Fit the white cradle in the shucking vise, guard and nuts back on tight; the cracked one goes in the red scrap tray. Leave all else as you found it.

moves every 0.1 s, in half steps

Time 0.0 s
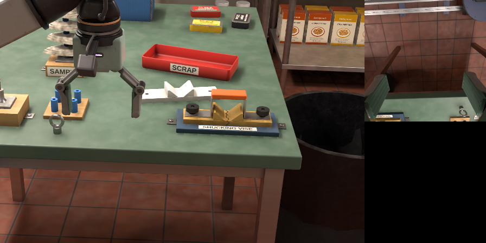C528 R474612463500600500400500502096e452566458

hold
B500496500
B500487500
B500474500
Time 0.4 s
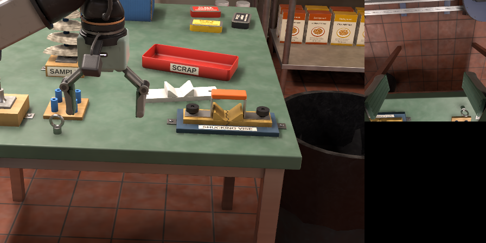C528 R477612463501600500400501502096e454566458

B500460500
B501449500
B501442500
B500437499
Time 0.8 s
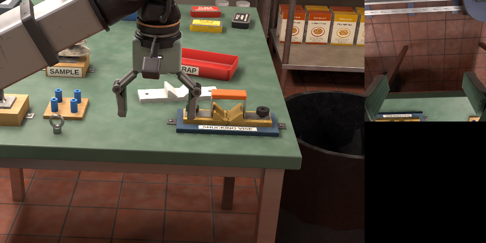C528 R500612463501600500400501502096e474566458

B500435499
B501436500
B501441500
B500448500
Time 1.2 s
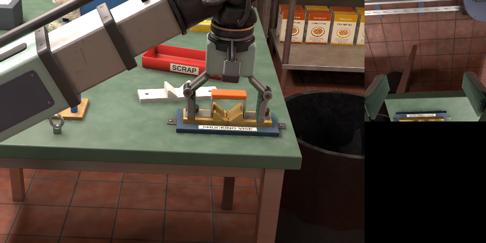C528 R526612463500600500400500502096e501566457

B500457500
B500468500
B500482500
hold
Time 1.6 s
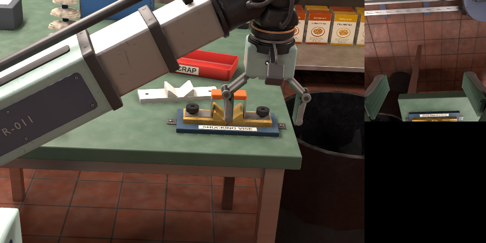C528 R538613462500600500400500502096e516566457

hold
hold
hold
hold
hold
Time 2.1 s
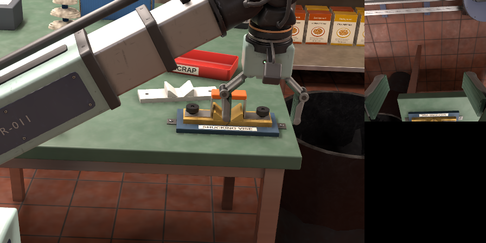C528 R537612463500600500400500502096e515566457

R504504526500528500460
R508508554500558500460
R512512589501592501460
R515516607501614501460
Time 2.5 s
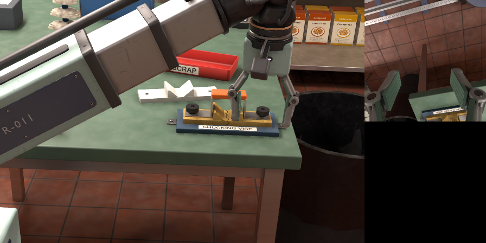C528 R539613470500600500404500527058e517567463

R515518620501628501477
R516518624500634500500
R518518629500638500500
R518518629500640500500
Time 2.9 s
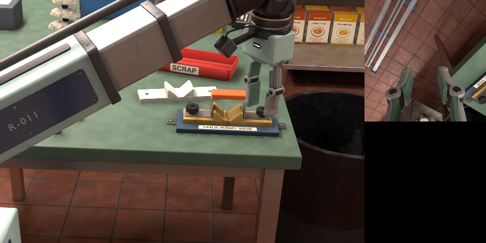C528 R541616490500600500448500585035e520569480

R519518630500642500500
R517520631501644499500
R517520631501644499500
R517520631501644499500
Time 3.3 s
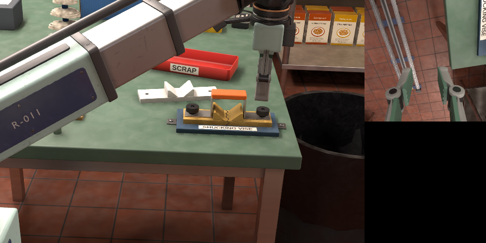C528 R544620511500600499526501597035e524571500

R517520631503644500500
R517518631503644500500
R517518631503644500500
R519518633500644500500
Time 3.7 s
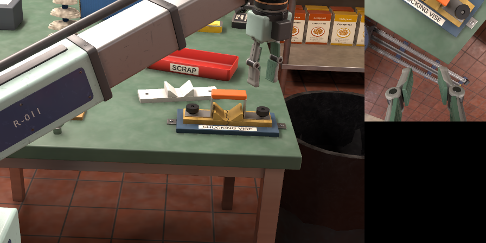C528 R547623533500600500588500547035e528573519

R519518630500642500500
R518518629500640500500
R516518614501624499500
R511514594501602499500
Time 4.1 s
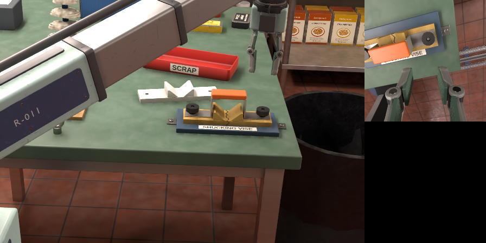C528 R550626554500600499596500471035e532575539

R508508560501568499500
R504504531
R501502510501514501500
hold
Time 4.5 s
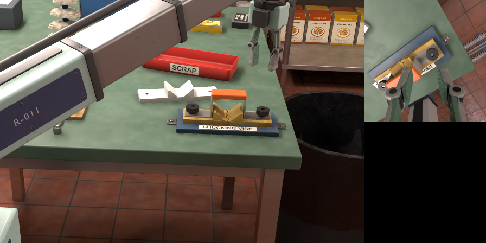C528 R551627562500600500583500444035e533576546

hold
R501500499500500500500
R503508495
R508526485499502499500
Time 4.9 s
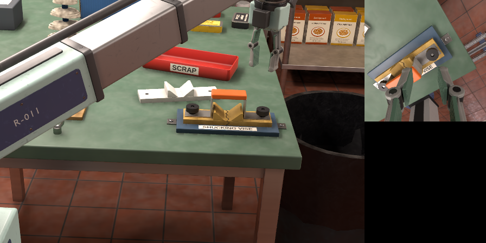C528 R552628562500600500583500444035e534576546

R511554477500504500500
R510584475500504500500
R508604479
R504608489
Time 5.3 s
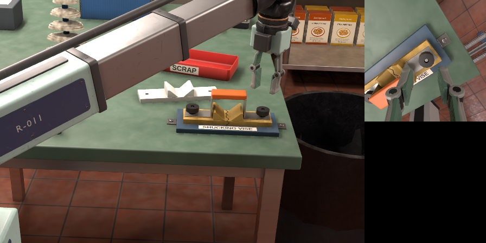C528 R553641558500600500582500442035e535587542

R503594495
R501572499
R500550500
R500528500
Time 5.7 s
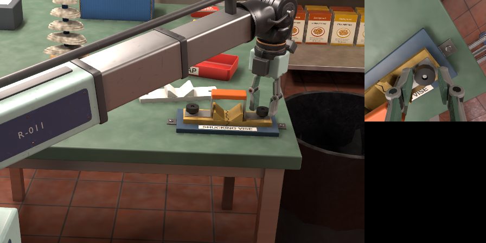C528 R553653558500600500582500442035e535598541

hold
hold
hold
R500500500500498500465
R500498500500488500500
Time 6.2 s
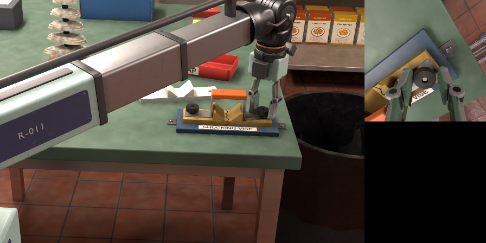C528 R553654558500600500582500443035e535600541

R500496500500446500500
R500494500500400500500
R500494500500364500500
R500494500500350500500
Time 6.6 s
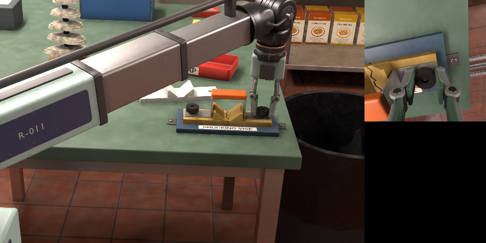C528 R553654558500600500600500494027e535600541

R500494500501344499500
R500494500501342499500
R501494499501342499500
R501494499500344500500
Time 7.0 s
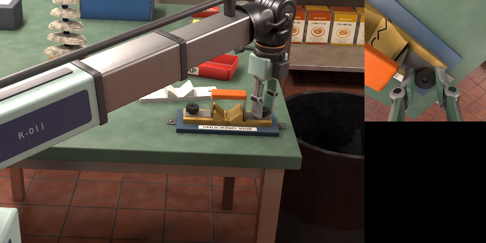C528 R553654558500600500568500574027e534600541

R501494499500344500500
R501494499500344500500
R501494499500342500500
R501494499500342500500
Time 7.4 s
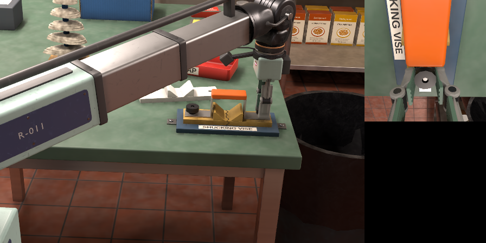C528 R553654558500600500485500599027e534600541

R503494500500344500500
R503494500500344500500
R501494501500344500500
R501494501500342500500
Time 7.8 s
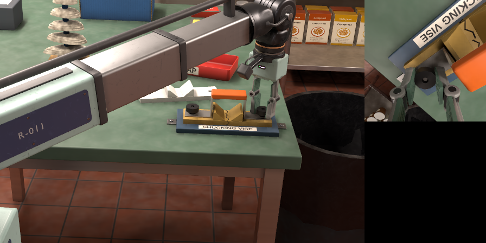C528 R553654557500600500414500551027e534600541

R501494501500342500500
R501494501500342500500
R501494501500344500500
R501494501500344500500
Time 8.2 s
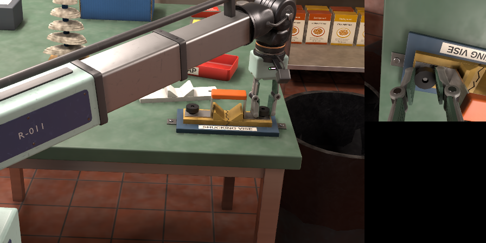C528 R553654557500600500407500464027e534600541

R501494501500344500500
R500494500500342500500
R500494500500342500500
R499494501500342500500
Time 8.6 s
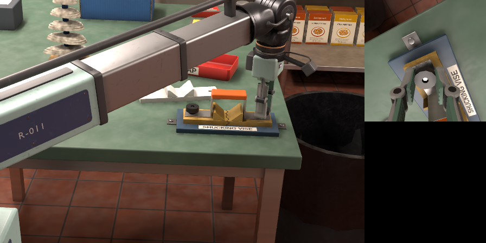C528 R553654558500600500469500405027e534600541

R499494501500344500500
R500494500500352500500
R500494500500394500500
R500494500500440500500
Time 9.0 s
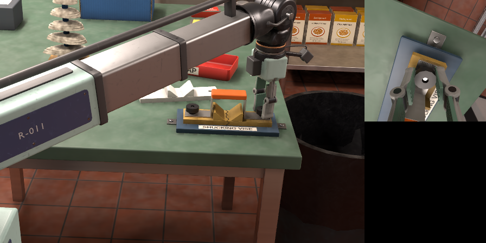C528 R553654558500600500543500410027e535600541

hold
hold
hold
hold
R500496500500504500510
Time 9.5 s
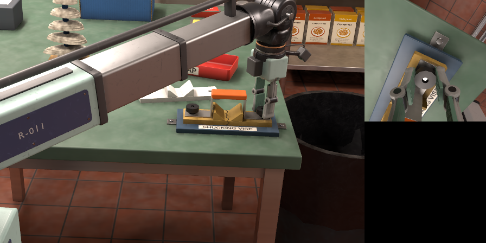C528 R553654558500600500548500412027e535600541

R500496500500514500509
R500498500500554500500
R499500499500600500500
R499504499500636500500
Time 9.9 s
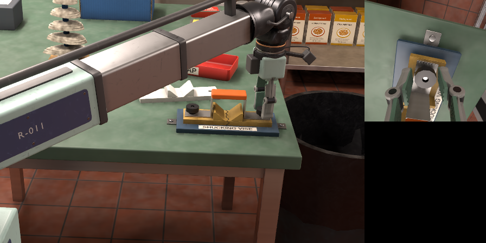C528 R553654558500600500515500401036e535599541

R499502499500650500500
R500500500500656500500
R500500500500656500500
R500500500500656500500
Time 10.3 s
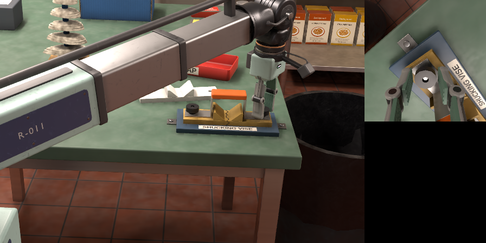C528 R553654558500600500433500425036e534599541

R500500500500656500500
R500500500500656500500
R500500500500658500500
R500500500500658500500
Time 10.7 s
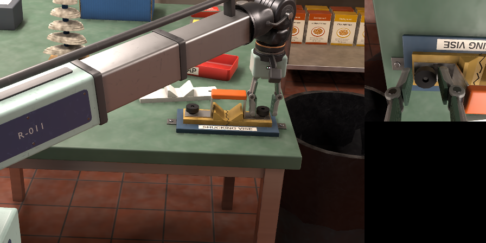C528 R553654558500600500400500505036e534599541

R500500500501658501500
R500500500501656501500
R500500500500656500500
R500500500500656500500
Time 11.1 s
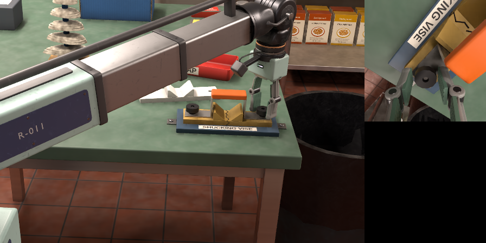C528 R553654558500600500441500581036e535600541

R500500500500656500500
R500500500500656500500
R500500500500656500500
R500500500500658500500
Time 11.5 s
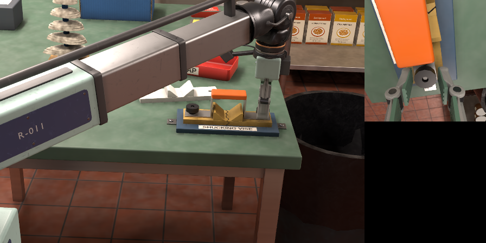C528 R553654558500600500526500597036e534600541

R500500500500658500500
R500500500500658500500
R500500500500656500500
R500500500500656500500
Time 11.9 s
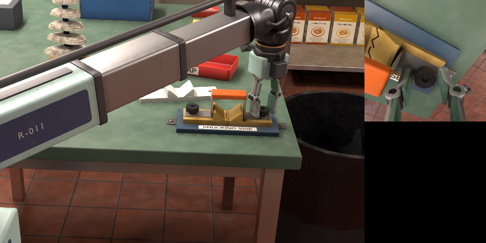C528 R553654558500600500592500540036e535600541

R500500500500656500500
R500500500500656500500
R500500500500648500500
R500500500500608500500
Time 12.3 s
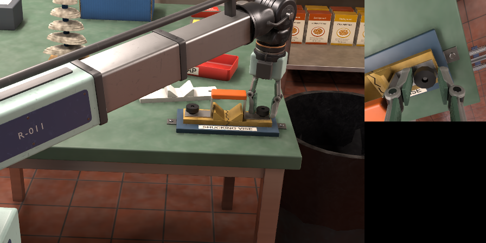C528 R553654558500600500590500456036e535600541

hold
hold
hold
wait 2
R500500500501498499464
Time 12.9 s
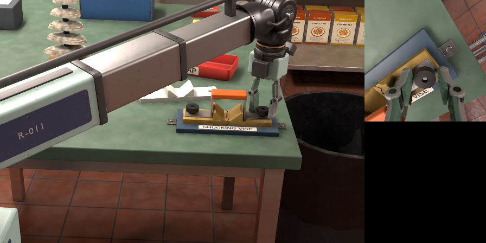C528 R553654558500600500582500442036e535600541

R500500500501488499500
R500498500500446500500
R500494500500400500500
R500494500500364500500
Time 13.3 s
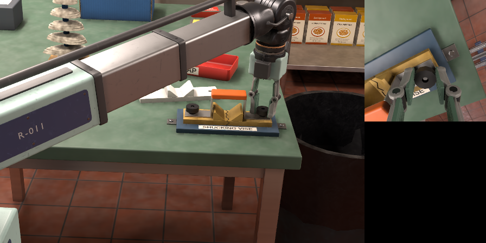C528 R553654558500600500593500463029e535600541

R500494500500350500500
R500494500500344500500
R500494500500342500500
R500494500500342500500
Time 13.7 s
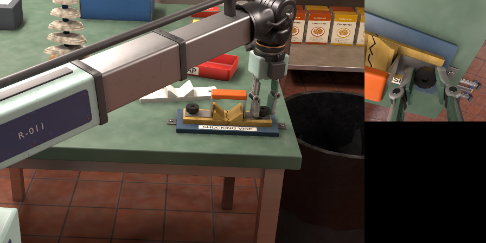C528 R553654558500600500588500547029e534599541

R500494500500344500500
R500494500500344500500
R500494500500344500500
R500494500500342500500
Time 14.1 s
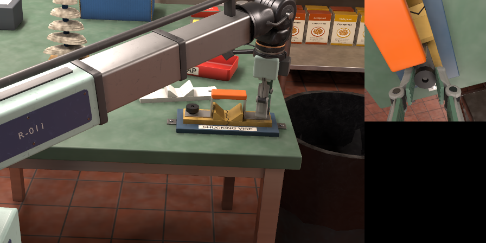C528 R553654558500600500519500598029e534599541

R500494500500342500500
R500494500500342500500
R500494500500344500500
R500494500500344500500
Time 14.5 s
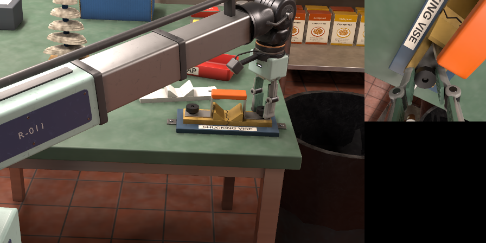C528 R553654558500600500435500576029e534599541

R500494500500344500500
R500494500500342500500
R500494500500342500500
R500494500500344500500
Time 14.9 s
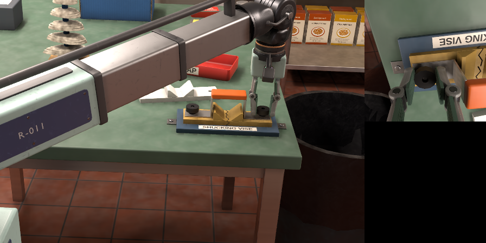C528 R553654558500600500400500497029e534599541

R500494500500344500500
R500494500500344500500
R500494500500342500500
R500494500500342500500
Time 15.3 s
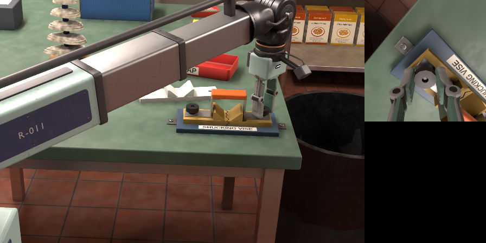C528 R553654558500600500439500420029e534599541

R500494500500342500500
R500494500500344500500
R500494500500352500500
R500494500500394500500
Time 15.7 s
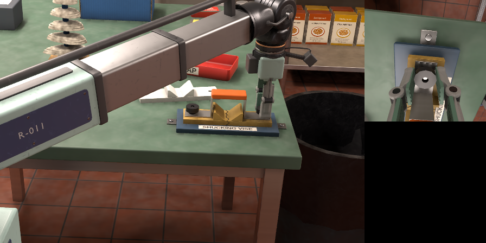C528 R553653558500600500523500403029e534599541

R500494500500440500500
hold
hold
hold
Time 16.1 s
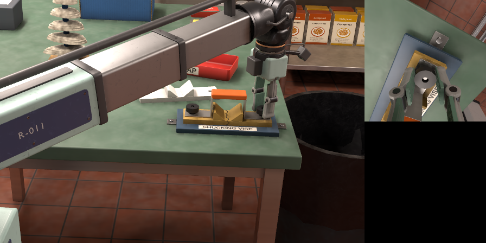C528 R553653558500600500548500412029e534599541

hold
R500496500500504500510
R500498500500514500507
R500498500500554500500
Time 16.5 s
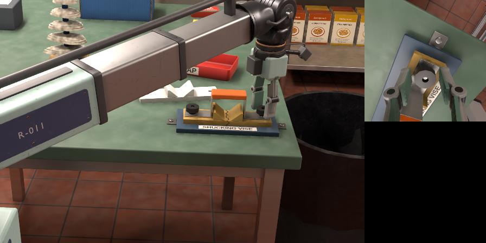C528 R553653558500600500544500410037e534599541

R499502499500600500500
R500504500500636500500
R500502500500650500500
R500500500500656500500
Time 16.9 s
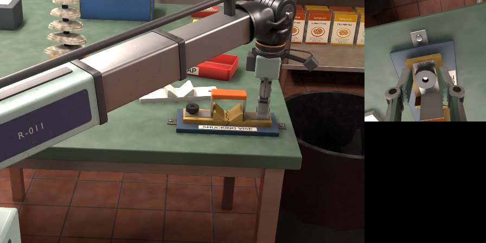C528 R553653558500600500472500404036e534599541

R500500500500656500500
R499500499500656500500
R500500500500656500500
R500500500501656501500
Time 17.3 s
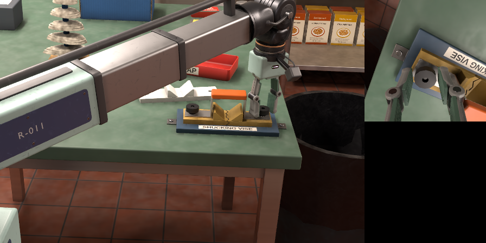C528 R553653558500600500408500461036e534599541

R500500500501658501500
R500500500500658500500
R500500500500658500500
R500500500500656500500
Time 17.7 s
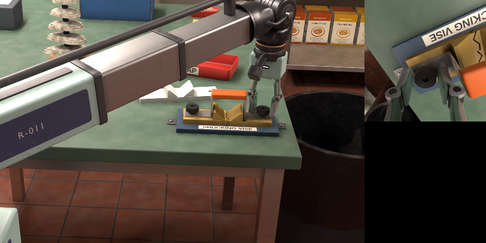C528 R553653558500600500412500548036e534599541

R500500500500656500500
R500500500500656500500
R500500500500656500500
R500500500500656500500
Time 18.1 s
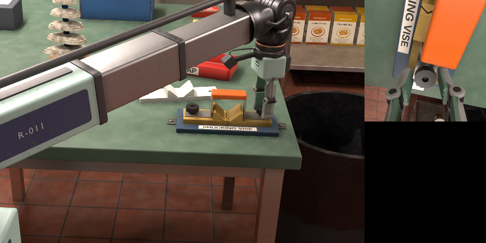C528 R553653558500600500482500598036e534599541

R500500500501656501500
R500500500501658501500
R500500500500658500500
R500500500500658500500
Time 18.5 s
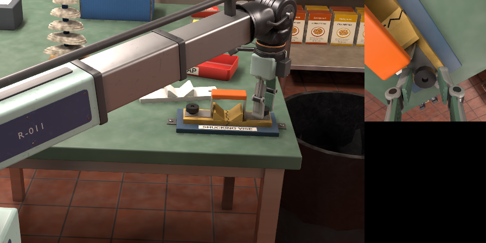C528 R553653558500600500566500576036e535599541

R500500500500656500500
R500500500500656500500
R500500500500656500500
R500500500500656500500
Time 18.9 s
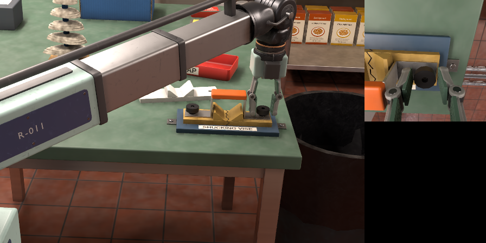C528 R553653558500600500600500497036e535599541

R500500500500648500500
R500500500500608500500
hold
R500500500500522500500
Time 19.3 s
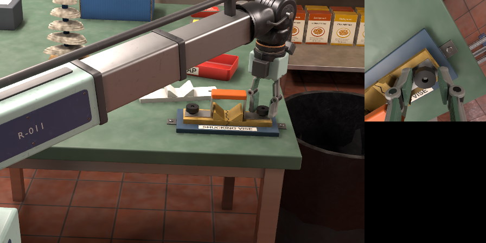C528 R553653558500600500582500443036e535599541

hold
hold
hold
R500500500500496500465
R500500500500486500500
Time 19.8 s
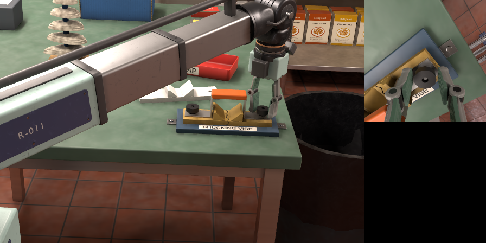C528 R553653558500600500582500442035e535599541

R500496500500446500500
R500494500500400500500
R500494500500364500500
R500494500500350500500
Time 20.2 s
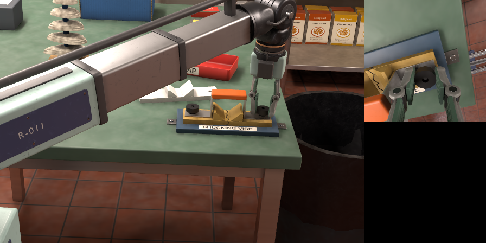C528 R553653558500600500599500483028e534599541

R500494500500344500500
R500494500500344500500
R500494500500344500500
R500494500500344500500
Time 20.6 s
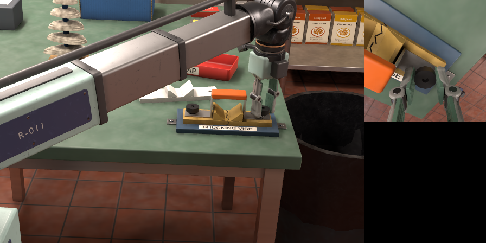C528 R553653558500600500576500565028e534599541

R500494500500342500500
R500494500500342500500
R500494500500342500500
R500494500500344500500
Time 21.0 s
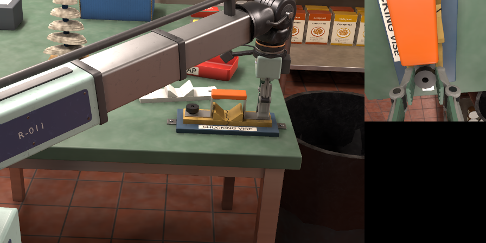C528 R553653558500600500496500600028e534599541

R500494500500344500500
R500494500500344500500
R500494500500342500500
R500494500500342500500
